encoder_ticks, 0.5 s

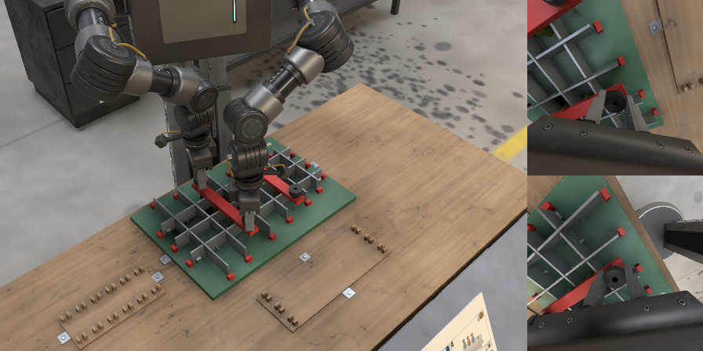R joints 96 3 -124 122 -58 -11 -70, 363 -77 86, 0 0 -100, -100 -6 0, 33. L joints 95 -6 -123 77 -58 12 72, 533 9 87, 0 0 -100, 98 -22 0, 33. Torso joints 828. Base. Camera 1477 -223 1124, -71 20 -68, 27 96 1
3145,2081,641,3432,1391,1923,1253,33,3125,1985,644,2928,1393,2180,2872,33,828,0,0,2048

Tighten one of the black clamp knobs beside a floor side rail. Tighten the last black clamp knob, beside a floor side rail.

3122,2097,675,3430,1350,1918,2005,0,3148,1970,598,2940,1439,2203,2143,1,827,0,0,2048
